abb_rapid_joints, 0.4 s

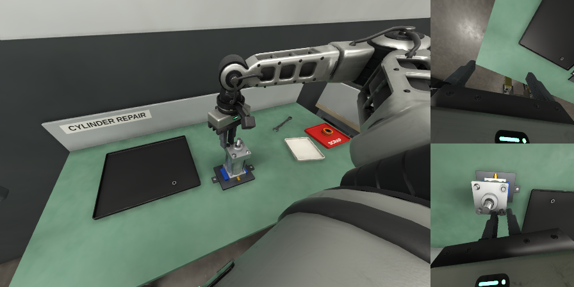R joints 108 65 -109 123 -85 84 53, 363 -255 155, 0 0 -100, -7 100 0, 20. L joints -31 133 36 111 123 -75 42, 395 257 253, 0 0 -100, 0 -100 0, 110. Torso joints 450. Base. Head -33 45. Camera 108 -44 476, 59 -39 -71, -54 -84 0
T_ROB_R: MoveAbsJ [108.4,64.7,-109.1,122.9,-84.7,83.7,52.8], vmax, fine, tool0;
T_ROB_R: g_MoveTo 20.0;
T_ROB_L: MoveAbsJ [-31.5,133.0,36.4,111.5,122.8,-74.9,41.9], vmax, fine, tool0;
T_ROB_L: g_MoveTo 110.0;
Set_torso [450.1];
Set_base [0.0,0.0,0.0];
Set_head [-33.0,44.9];

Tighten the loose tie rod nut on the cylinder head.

T_ROB_R: MoveAbsJ [106.1,64.5,-106.8,123.4,-85.4,84.4,1.7], vmax, fine, tool0;
T_ROB_L: MoveAbsJ [-31.6,133.0,36.3,111.6,122.6,-74.6,41.9], vmax, fine, tool0;
Set_torso [451.9];
Set_head [-32.9,44.9];
